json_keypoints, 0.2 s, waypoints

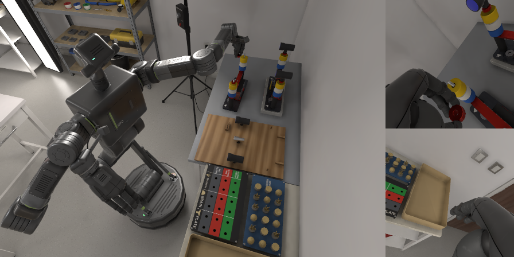R 382 -306 449, 0 0 -100, 100 0 0, 96, tips 15 -12 123, 21 106 124, 4 106 125, -13 107 122, -28 104 102. L 301 736 296, 0 0 -100, -14 -99 0, 12, tips 14 -27 124, 24 -58 126, 6 -50 124, -10 -43 56, -22 -42 51. Base. Camera 743 -406 1126, -36 50 -79, 84 53 -5
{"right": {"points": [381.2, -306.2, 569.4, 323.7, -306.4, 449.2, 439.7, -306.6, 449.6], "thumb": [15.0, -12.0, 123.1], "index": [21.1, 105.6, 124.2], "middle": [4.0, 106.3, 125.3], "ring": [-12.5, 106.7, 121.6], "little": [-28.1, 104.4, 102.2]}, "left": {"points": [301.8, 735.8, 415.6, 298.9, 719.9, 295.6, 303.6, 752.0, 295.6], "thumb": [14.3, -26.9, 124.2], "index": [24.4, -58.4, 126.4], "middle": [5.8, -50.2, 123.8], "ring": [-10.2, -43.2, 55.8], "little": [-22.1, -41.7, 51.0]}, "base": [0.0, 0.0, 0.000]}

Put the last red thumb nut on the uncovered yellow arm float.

{"right": {"points": [381.1, -306.1, 569.4, 323.6, -306.3, 449.1, 439.6, -306.5, 449.6]}, "left": {"points": [303.9, 775.8, 416.5, 303.8, 765.8, 296.5, 302.8, 785.7, 296.5], "thumb": [20.4, -46.3, 118.6], "index": [20.3, -38.4, 117.4], "middle": [5.8, -51.2, 123.8], "ring": [-10.7, -42.8, 55.3], "little": [-21.7, -41.6, 51.0]}}
